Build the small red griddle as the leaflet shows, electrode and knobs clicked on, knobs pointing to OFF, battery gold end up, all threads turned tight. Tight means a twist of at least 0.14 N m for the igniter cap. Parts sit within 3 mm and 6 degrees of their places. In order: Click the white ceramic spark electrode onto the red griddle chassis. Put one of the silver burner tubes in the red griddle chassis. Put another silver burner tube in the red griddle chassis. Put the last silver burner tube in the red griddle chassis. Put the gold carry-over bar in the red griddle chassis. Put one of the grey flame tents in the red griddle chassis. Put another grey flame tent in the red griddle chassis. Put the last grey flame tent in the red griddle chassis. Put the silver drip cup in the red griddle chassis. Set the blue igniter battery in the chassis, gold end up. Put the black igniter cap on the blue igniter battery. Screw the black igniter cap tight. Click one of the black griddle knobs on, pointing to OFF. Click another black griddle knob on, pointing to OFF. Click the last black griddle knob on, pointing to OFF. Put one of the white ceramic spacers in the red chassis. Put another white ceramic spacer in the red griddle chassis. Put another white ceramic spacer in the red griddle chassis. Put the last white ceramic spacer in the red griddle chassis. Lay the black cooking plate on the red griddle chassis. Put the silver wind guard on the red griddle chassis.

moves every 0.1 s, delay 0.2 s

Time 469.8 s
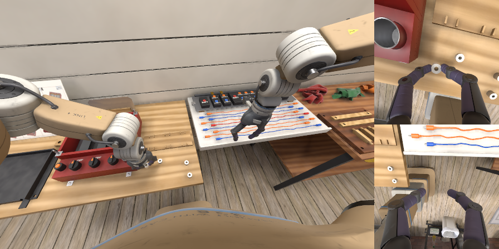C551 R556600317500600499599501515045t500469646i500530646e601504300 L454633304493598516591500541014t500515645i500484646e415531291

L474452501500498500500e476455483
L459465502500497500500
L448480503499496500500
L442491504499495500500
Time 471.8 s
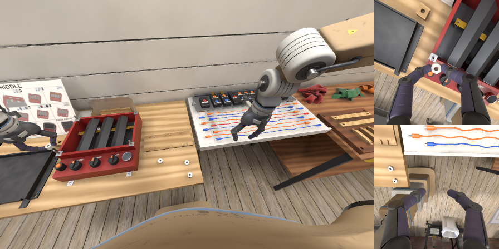C551 R556600317500600499599500515045t500469646i500530646e601505300 L357612313490599513578499563014t500515645i500484646e367525253

hold
hold
hold
hold
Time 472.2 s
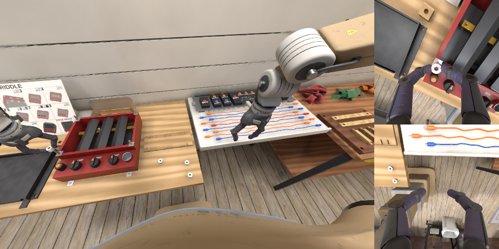C551 R556600317500600499599500515045t500469646i500530646e601505300 L355615313489599513578500563014t500515645i500484646e367527254

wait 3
L503498499
hold
L503498499
hold
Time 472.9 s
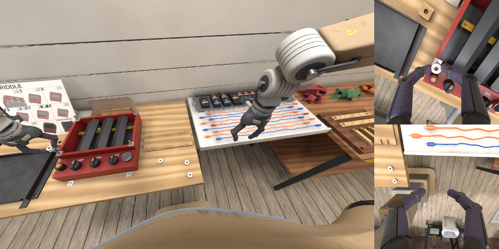C551 R556600317500600499599500515045t500469646i500530646e601505300 L356615313489599513578500563014t500515645i500484646e367527254

hold
hold
L501500499
L501502499501500501500
L501504499
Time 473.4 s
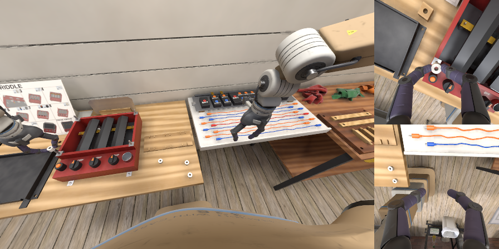C551 R556600317500600499599500515045t500469646i500530646e601505300 L356616314489599513578500563014t500515645i500484646e367527254

L501504499
L501504499
L501504499
L501504499
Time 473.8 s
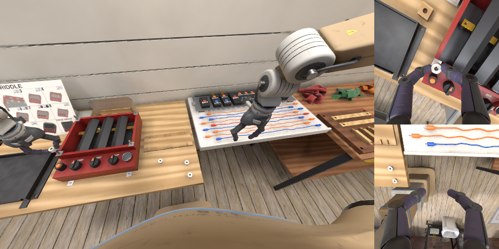C551 R556600317500600499599500515045t500469646i500530646e601505300 L356618314489598514578500563014t500515645i500484646e367528254

L501504498
L501504498
L501505499
L502504499
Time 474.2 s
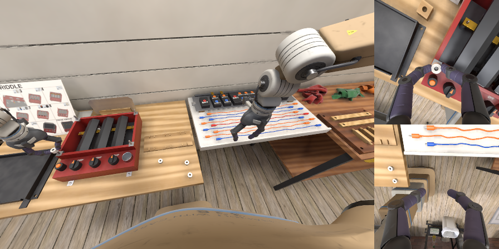C551 R556600317500600499599500515045t500469646i500530646e601505300 L356621313488598514578500563014t500515645i500484646e367529254

L502504499
L501504499
L501504499
L501504499
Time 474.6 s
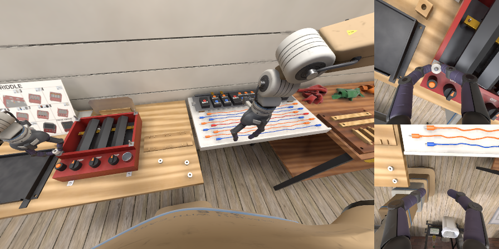C551 R556600317500600499599500515045t500469646i500530646e601505300 L356623314489598514578500563014t500515645i500484646e367530255

L501504499
L501502499
L501498499
hold
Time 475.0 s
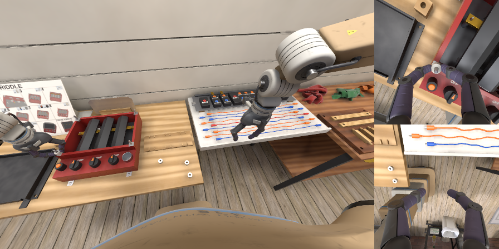C551 R556600317500600499599500515045t500469646i500530646e601505300 L356625314488598514578500563014t500515645i500484646e367531255

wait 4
Lt500485494i500522491
L501498498t500493497i500511496
Lt500501500i500500501
Lt500502500i500498500
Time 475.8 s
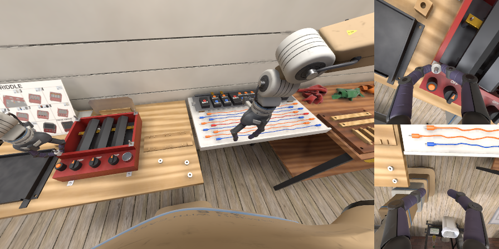C551 R556600317500600499599500515045t500469646i500530646e601505300 L356625314489598514578500563014t500515645i500484646e367531255

Lt500504500i500496500
Lt500507500i500492500
Lt500507500
hold
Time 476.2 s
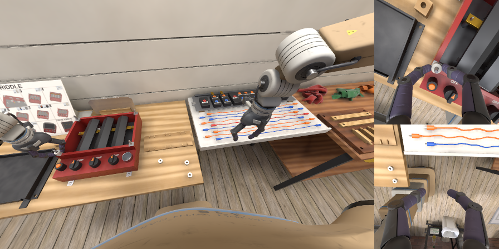C551 R556600317500600499599500515045t500469646i500530646e601505300 L356625313489598514578500563021t500519646i500481646e367531255

Li500498500
L502486499
L502468499t500501500i500498500
L516463499501503500500
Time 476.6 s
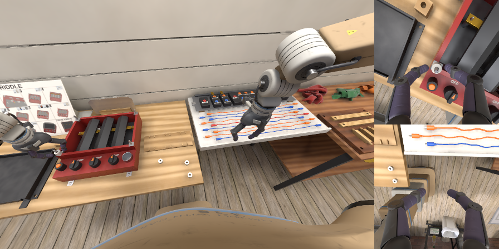C551 R556600317500600499599500515045t500469646i500530646e601505300 L356624313488598514578500563033t500525646i500475647e367531254

L536474498503507501500i500499500
L552487498504510501500
L558495498505511501500
L559498498505511501500
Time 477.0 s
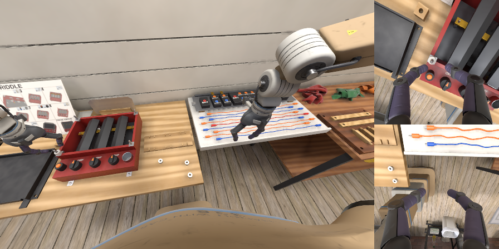C551 R556600317500600499599500515045t500469646i500530646e601505300 L368613313489598519583499556036t500526646i500474647e366526251

L560499498505512501500e508495514
L561499498505512501500
L559499498504512501500
L559499498504512501500
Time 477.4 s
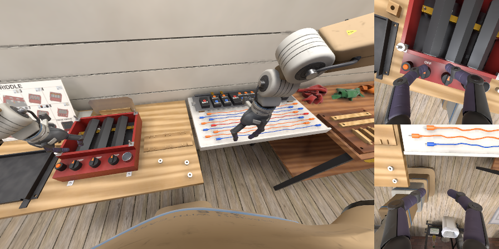C551 R556600317500600499599500515045t500469646i500530646e601505300 L392613313490596528591497542036t500526646i500474647e368524255

L559499498505512501500
L560498498505512501500
L558499498505512501500
L559499498505512501500e539497536
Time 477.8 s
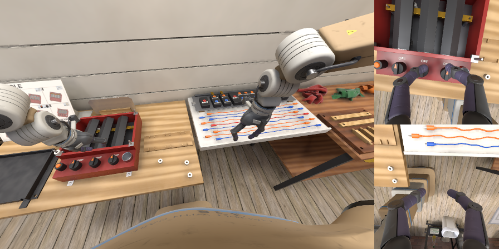C551 R556600317500600499599500515045t500469646i500530646e601505300 L412613313493594534596497528036t500526646i500474647e377524268

L559499498505512501500e545496535
L558499498505512501500e549497532
L559499497505512501500
L557502497505512501500
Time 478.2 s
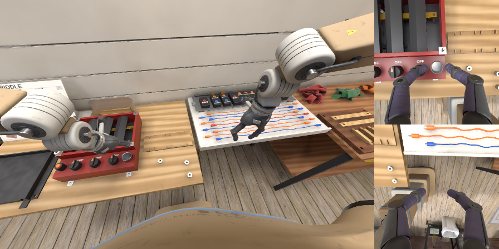C551 R556600317500600499599500515045t500469646i500530646e601505300 L437613313497591542599498511036t500526646i500474647e396522283

L557508498506513501500
L547519498505511501500
L534531498503507500500
L518539498
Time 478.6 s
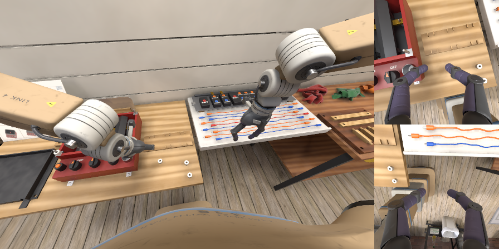C551 R556600317500600499599500515045t500469646i500530646e600505300 L460615313503588548600500494036t500526646i500474647e417526291

L506544498
L500542499
L498538499e497528498
L498526499501500500500e499519498
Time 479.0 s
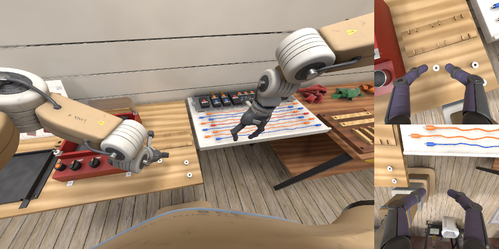C551 R555600317500600499599501515045t500469646i500530646e600505300 L467634313505587549600500490036t500526646i500474647e422541292

L499511498
hold
hold
hold
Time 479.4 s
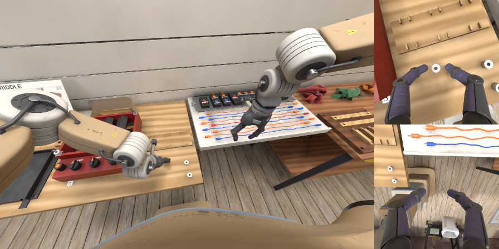C551 R556600317499600499599501515045t500469646i500530646e600504300 L467641313505587550600500490036t500526646i500474647e422546292

hold
hold
L498499498
L497499498
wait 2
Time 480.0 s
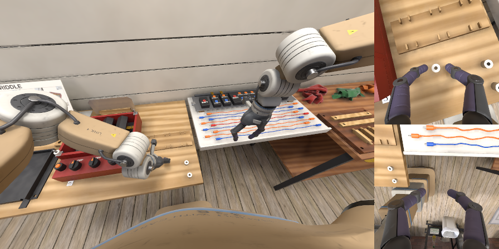C551 R556600317499600499599501515045t500469646i500530646e600505300 L466641313505587550600500490036t500526646i500474647e421546292

hold
L500506499
L499514499
L499518499
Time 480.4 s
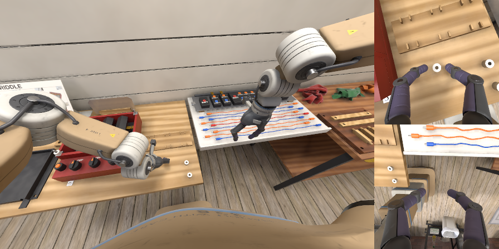C551 R556600317500600499599501515045t500469646i500530646e600505300 L466642313505587550600500490036t500526646i500474647e421547292

L499516499
L500509499
L499503499
hold
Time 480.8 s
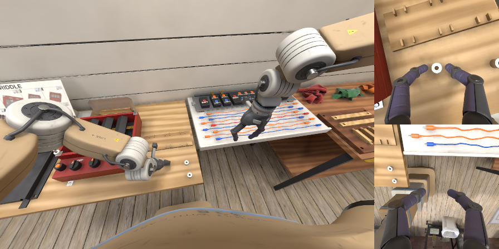C551 R556600317500600499599501515045t500469646i500530646e601505300 L466648313505587550600500490036t500526646i500474647e421552291

L499499499500500499500
hold
Li500499500
Lt500496500i500504500
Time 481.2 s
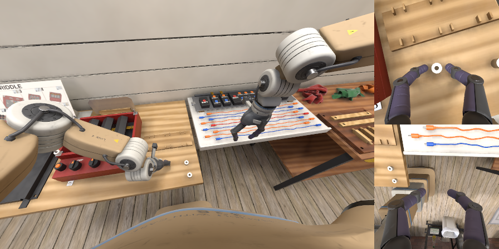C551 R555600317499600499599501515045t500469646i500530646e600505300 L466648313505587550600500490035t500526646i500474646e421552291

hold
Lt500496500i500504500
Lt500496500i500505500
L500499498t500496500
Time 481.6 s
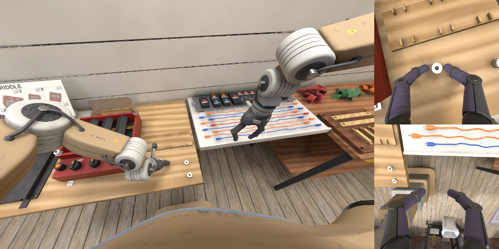C551 R556600317500600499599501515045t500469646i500530646e600505300 L466648313505587550600500490029t500522646i500477646e421552291

Lt500496500i500505500
Lt500496500i500505500
Lt500496500i500505500
Lt500496500i500505500
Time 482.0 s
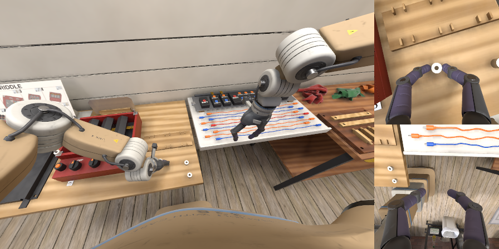C551 R556600317500600499599501515045t500469646i500530646e600505300 L466648313505587550600500490019t500517646i500482647e421552291

Lt500498499i500505498
Lt500492497i500514495
Lt500487494i500522490
Lt500490496i500516494
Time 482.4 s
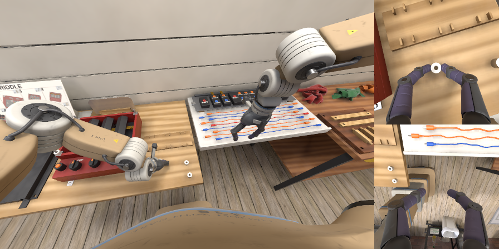C551 R556600317500600499599501515045t500469646i500530646e600505300 L466648313505587550600500490016t500516646i500483646e421552291

L499499499t500494498i500509497
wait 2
L499481499
L499464499
L500457499t500493497i500510496
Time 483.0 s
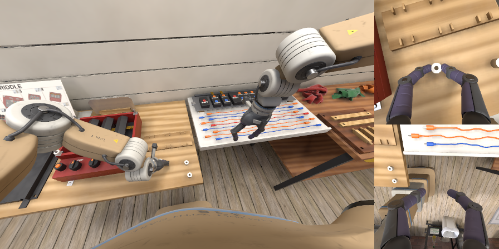C551 R556600317500600499599501515045t500469646i500530646e601505300 L466646313505587550600499490016t500516646i500484646e420550291

L500464499t500491496i500513495
L499477499t500490496i500515494
L499489499t500488495i500517492
Lt500490496i500515494
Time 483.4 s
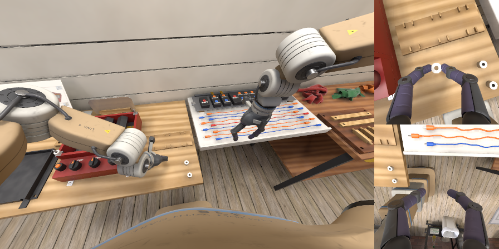C551 R556600317500600499599501515045t500469646i500530646e600505300 L466633313506587550599499490015t500516645i500484646e420540292

Lt500494498i500509497
B500500499
B500500489
B499500472
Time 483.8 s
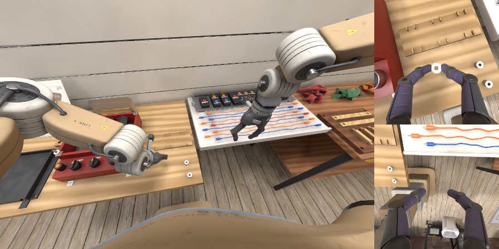C551 R556600317500600499599501515045t500469646i500530646e600505300 L466632313505587550600499490016t500516646i500484646e420540292

B499500455
B499501442
B499501438
B498500443
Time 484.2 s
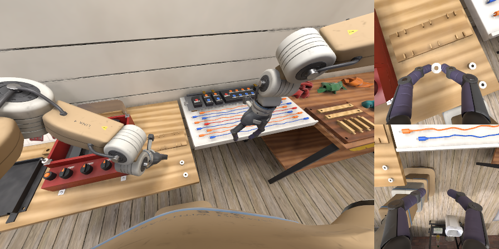C551 R556600317500600499599501515045t500469646i500530646e601504300 L466632313505587550599499490016t500516646i500484646e421540292

B498500453
B499500472
hold
hold
